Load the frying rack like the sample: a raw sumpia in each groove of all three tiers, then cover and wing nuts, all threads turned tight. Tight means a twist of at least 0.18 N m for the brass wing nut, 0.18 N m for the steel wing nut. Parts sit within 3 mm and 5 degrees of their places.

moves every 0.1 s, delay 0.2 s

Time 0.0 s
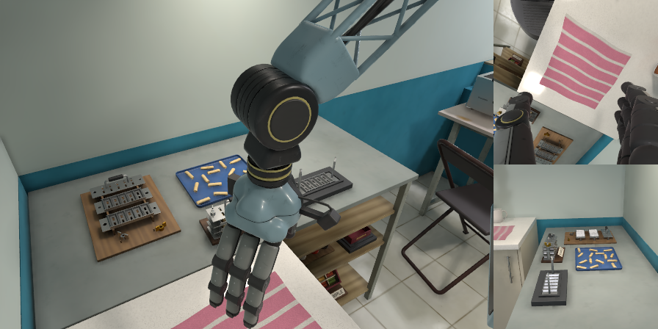C534 R508610342499600500447499415152t500408676i530590678m500590678r470590678e596476378

hold
B504500496
B514500485
B528499470
R498501504 B542498456
B552498446
B558497440
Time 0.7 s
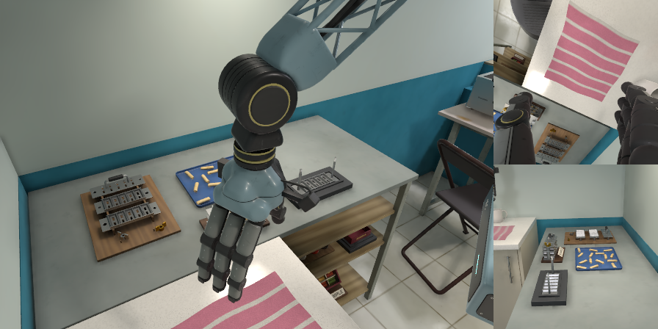C534 R496610366499600500439500421152t500408676i530590678m500590678r470590678e590476390

R500500501 B561496435
B561496436
B557497442
B548498450
B537498461
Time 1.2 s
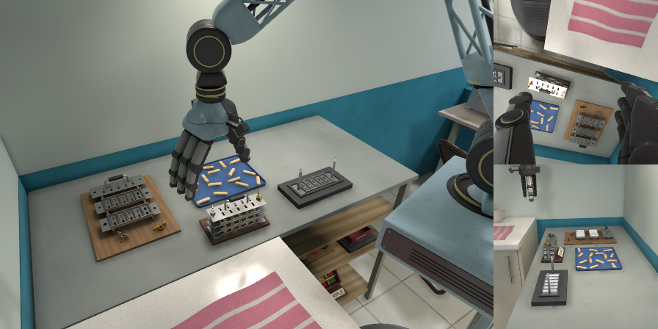C534 R479611420499600500424499436152t500408676i530590678m500590678r470590678e575476426

R501499498 B524499474
B511499490
R500499496
R501499496
hold
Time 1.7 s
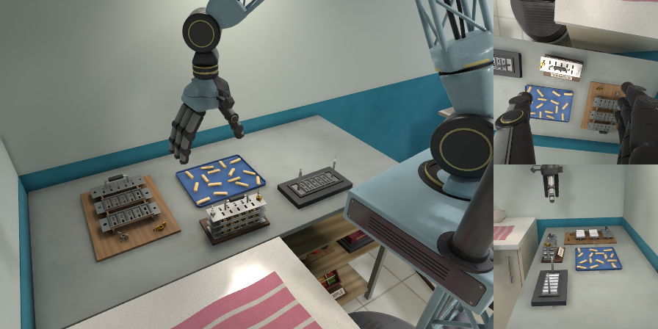C534 R476611441499600499419499442152t500408676i530590678m500590678r470590678e572476440

hold
hold
hold
Ri500502499r500502499 B500500500
Ri500511495r500511495
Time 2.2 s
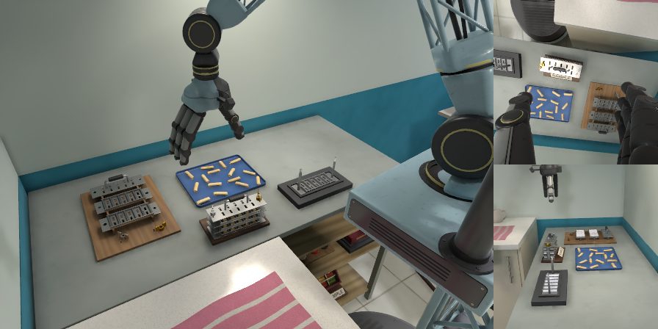C534 R476611441499600500419499442152t500408676i530590678m500590678r470590678e572476440

Ri500517491r500517491
Ri500523487r500523487
Ri500521487r500521487
Ri500518487r500518487
hold
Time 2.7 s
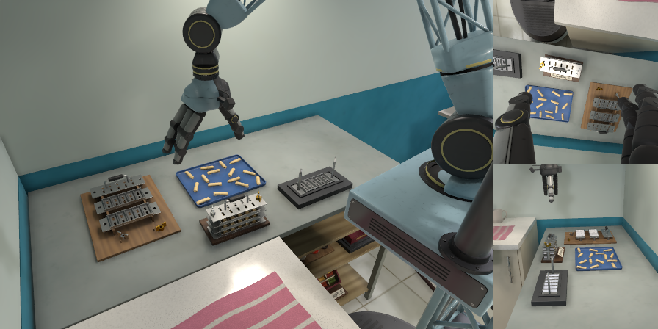C534 R476611441499600500419499442152t500407676i530614665m500590678r470614665e572476440

hold
Ri500503497r500503497
R500501503t500504500m500497500
R499503507500501500500t500507500m500493500
R498508513500502500500t500509500m500491500
R496513520500503500500t500510500i500503497m500490500r500503497
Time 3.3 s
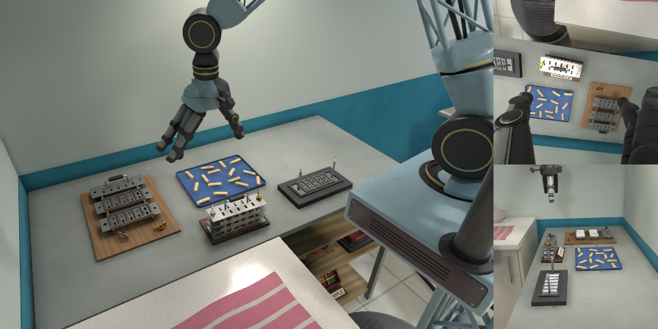C534 R476611442499600500418499442152t500411676i530622660m500586679r470622660e571477440

R495520529500504500500t500510499m500490499
R494526537500505500500t500508499m500490499
R493531544500506500500t500507500m500490500
R492534548500507500500t500506500m500490500
R491536551501507500500t500507500m500489500
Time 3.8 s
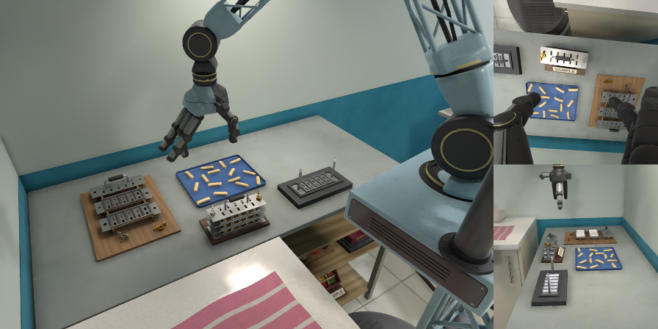C534 R473623459500600499414500449122t500425676i530621660m500570678r470621660e564484450

R491537552501507501500t500507500m500488500
R492537551501507501500t500508499m500488500
R492536551501507500500t500508499m500489500
R491536552501507500500t500509500m500489500
R491537552501507501500t500509500m500489500
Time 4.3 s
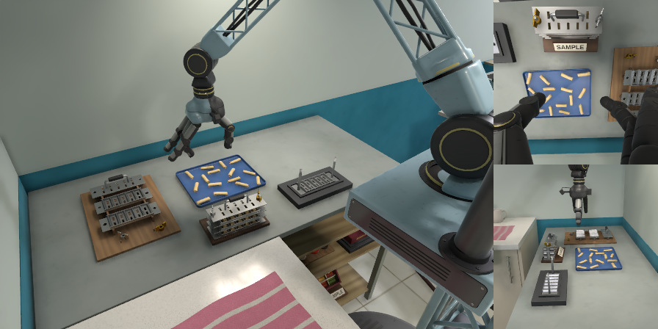C534 R468642486500600499408500461094t500435676i530621660m500553678r470621660e554500466

R492536550501507501500t500509500m500490500
R492534548501507501500t500509500m500495500
R492531543501506501500t500509500m500496500
R493527538501505501500t500510500
R494523531501504501500t500511500
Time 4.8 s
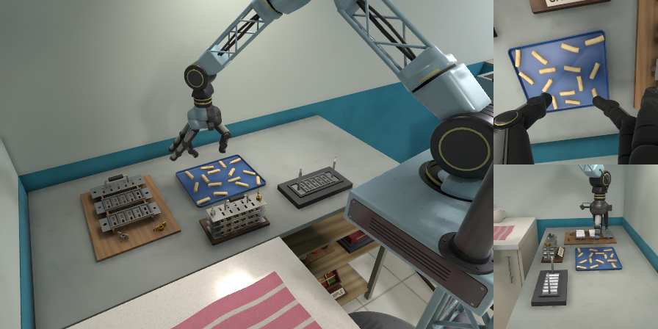C534 R463661512501600499404500474071t500447676i530621660m500541678r470621660e546519480

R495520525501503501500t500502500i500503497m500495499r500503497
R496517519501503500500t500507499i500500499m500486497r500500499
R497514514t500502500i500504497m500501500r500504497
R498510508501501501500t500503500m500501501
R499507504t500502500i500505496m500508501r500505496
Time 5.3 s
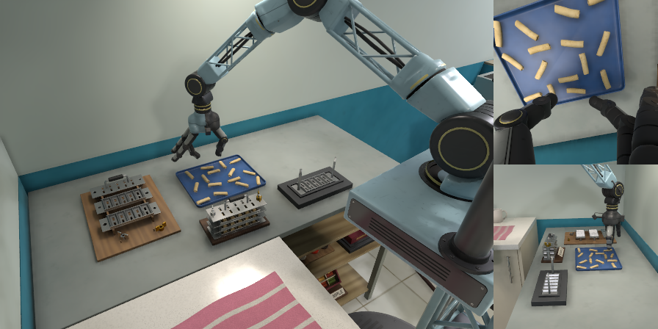C534 R461672525501600500402501479052t500456676i530619662m500532676r470619662e543532486

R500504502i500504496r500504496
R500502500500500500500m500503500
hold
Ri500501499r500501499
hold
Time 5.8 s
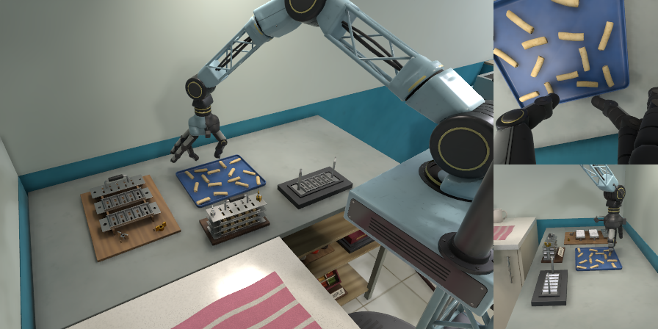C534 R461674526500600500402500480058t500458676i530625657m500539678r470625657e542533487

hold
R498498498
R495495496
R491494493500501500500
R488495491
R489499492
R493503494
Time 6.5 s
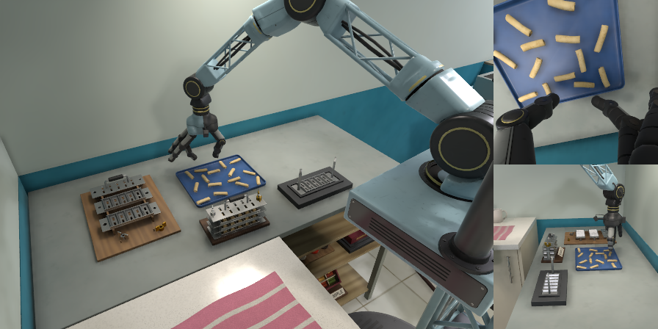C534 R458672524500600500402500481058t500458676i530625657m500539678r470625657e540533485

R497505497
R499504499
hold
hold
hold
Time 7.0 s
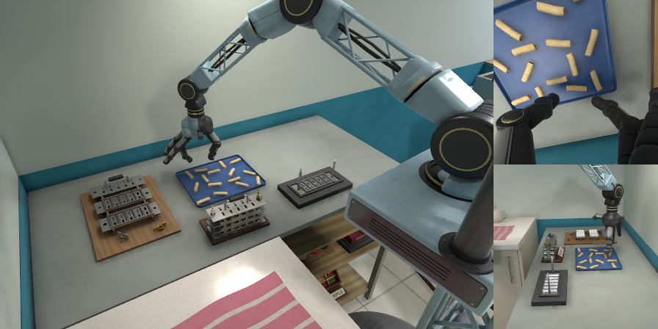C534 R455674522500600500402500481058t500458676i530625657m500539678r470625657e539535484

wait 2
R501504500
R501509500
R500515500
R500518501
R501518500
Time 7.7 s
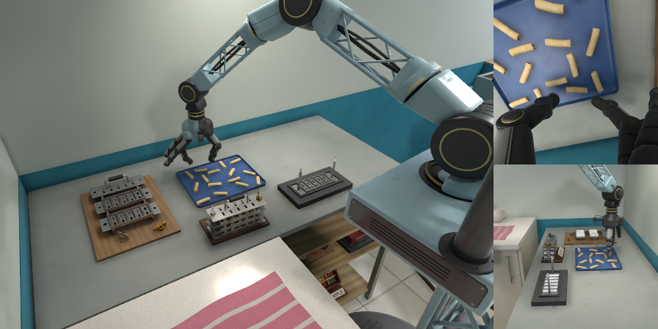C534 R455678522500600500402500481058t500458676i530625657m500539678r470625657e538537485

R501514500
R500508500
R500505500
hold
hold
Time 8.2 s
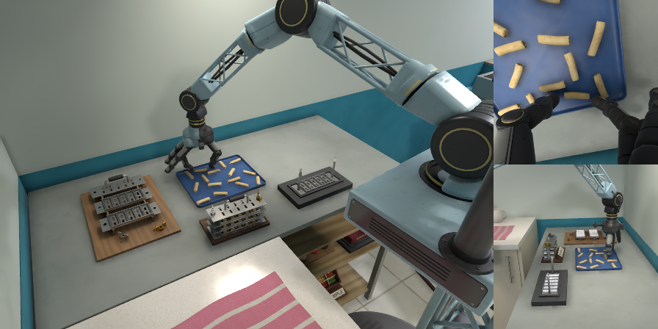C534 R455684522500600500402500481058t500458676i530625657m500539678r470625657e536541485

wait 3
R500501500
R500503500500499500500
R500505500
R500506500
R500505500
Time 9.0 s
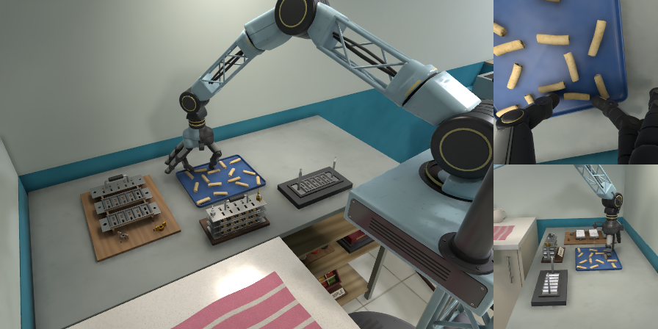C534 R455685522500600500402500480058t500458676i530625657m500539678r470625657e536542486

R501499500m500501501
R501499500
hold
hold
hold
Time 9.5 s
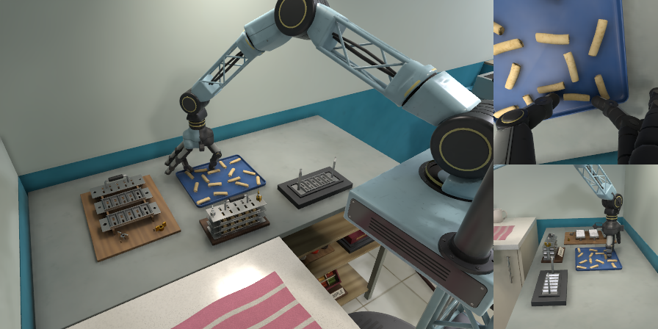C534 R455685522500600500402500480058t500458676i530625657m500540678r470625657e536542486

hold
Rt500503500m500497500
Rt500505500m500495500
hold
Rt500505500m500495500
Rt500505500m500495500
Rt500505500m500495500
Rt500501500i500498502m500498500r500498502
Rt500499500i500496503r500496503
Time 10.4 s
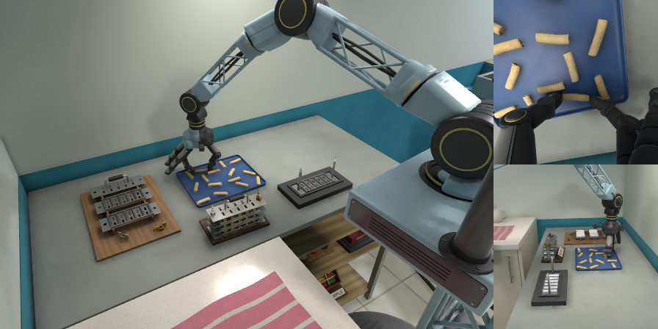C534 R455685522500600500402500480047t500465676i530625657m500535678r470625657e536542486

R501497500i500495504r500495504
R501491500t500501500i500496503m500497500r500496503
R502483500500501500500i500498502r500498502
R507476499500503500500t500502500
R517472498500505500500i500499501m500498499r500499501
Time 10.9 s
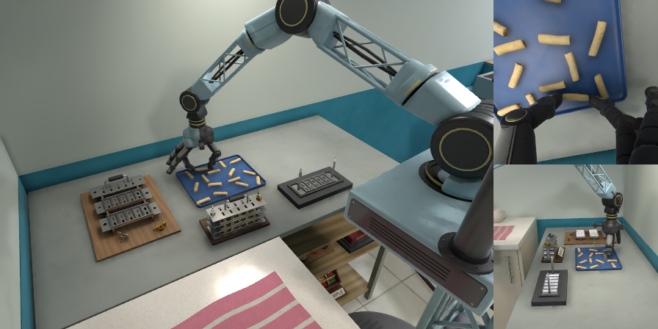C534 R456681522500600500402500480047t500464676i530620661m500534678r470620661e537539485

R530473496500508500500
R542478494499512500500
R551483492499516500500
R558487492499518499500
R560488491500518499500
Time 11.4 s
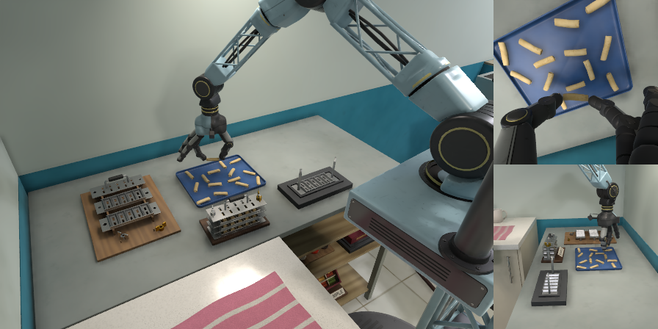C534 R473669519499600500400499499046t500464676i530619662m500534678r470619662e548520482

R559489491500517499500
R559489491499518499500
R559488491499518499500
R560488491499518499500
R559488490500517499500
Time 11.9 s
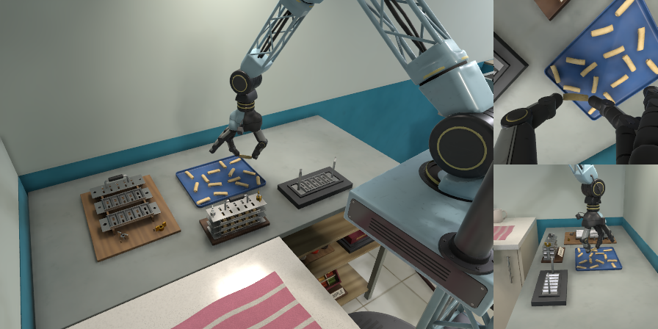C534 R505663515500600500405499532046t500464676i530619662m500533678r470619662e562501476

R560489491500517499500
R559489491499517499500
R559489491499518499500
R558489491499518500500
R557489491500517499500t500502499
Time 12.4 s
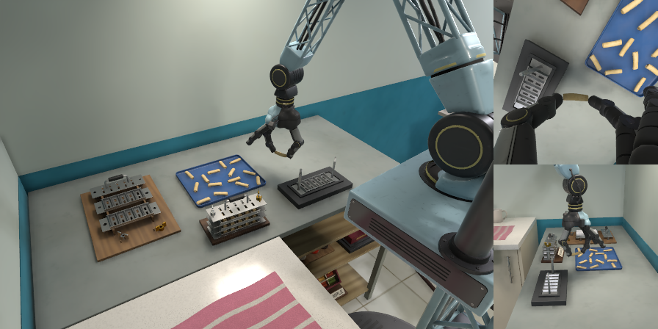C534 R537657510500600500421500561046t500464676i530619662m500533678r470619662e578488469

R553490492500516499500
R546492493499514499500
R540494494499512499500
R534495495500510499500t500501500m500498500
R527497496500508499500
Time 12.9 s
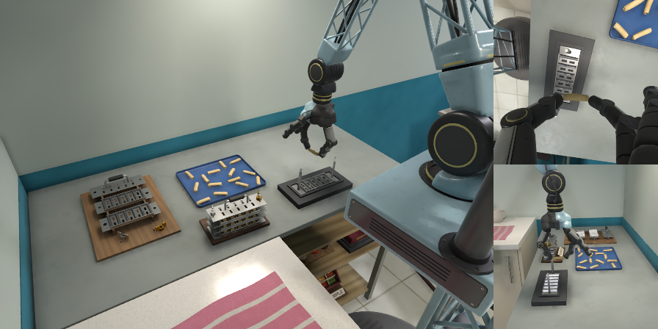C534 R566652505500600500443500582045t500465675i530619662m500534678r470619662e591480463

R520500496500506500500
R514503498500504500500
R508504499
R503504500
R501502500499500499500
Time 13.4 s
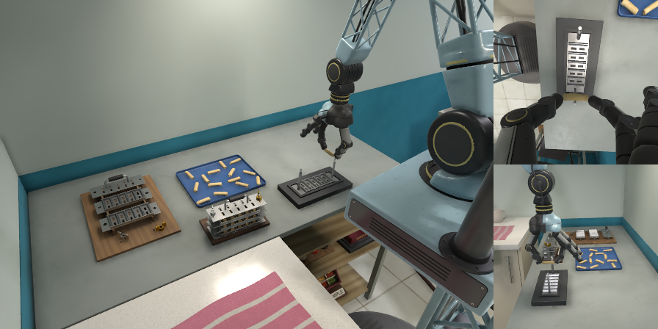C534 R574653504500600500449500586045t500464676i530619662m500533678r470619662e595478462

hold
hold
hold
hold
R499504501501500500500
R499510502501501501500
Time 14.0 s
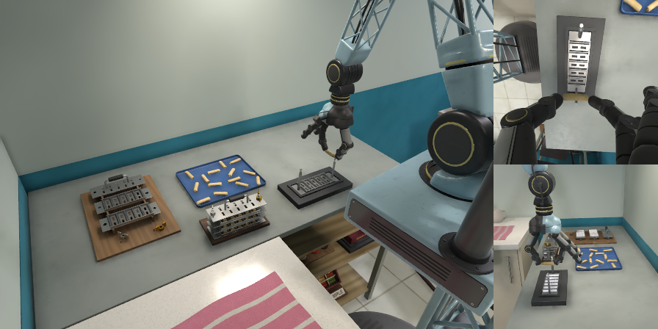C534 R575653504501600499449501586045t500464676i530619662m500533678r470619662e595479463

R499519502
R500526502
R500532501
R500534500
R500531500
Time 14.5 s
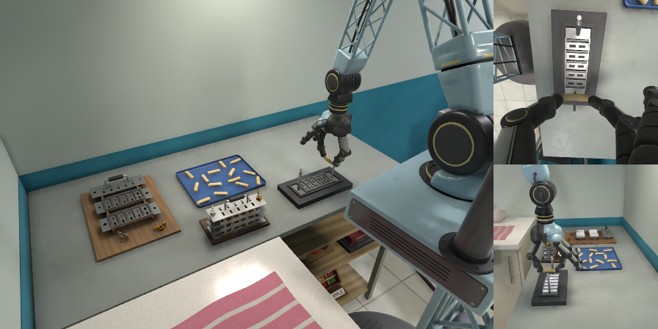C534 R574665505500600500450500587045t500464676i530619662m500533678r470619662e591486473

R500525500501500500500
R500519499
R500514499
R500509500
R500506500
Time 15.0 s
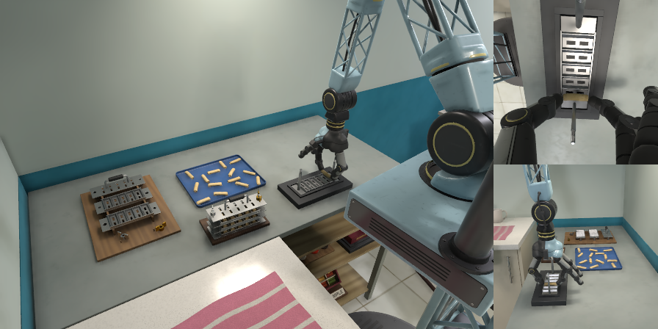C534 R574677505500600500450500587045t500464676i530619662m500533678r470619662e585495483

hold
hold
hold
hold
hold
R501499500
